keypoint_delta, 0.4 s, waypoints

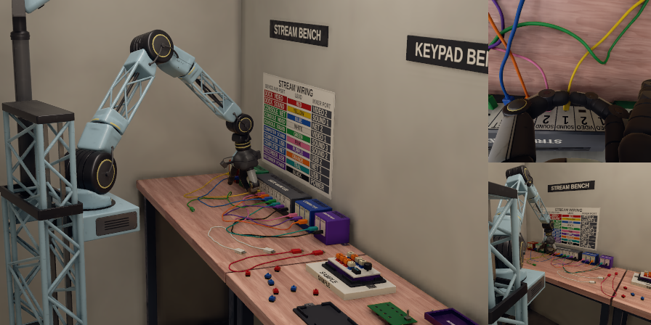R 28 775 2847, 15 98 10, -39 -3 92, 0, tips 0 -13 158, 30 124 157, 0 9 160, -30 124 157. Base. Camera 818, 0 23 97, 100 -1 0

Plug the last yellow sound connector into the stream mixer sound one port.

R505500501502500496498500504t500506499i500500500m500493499r500500500 B500500500
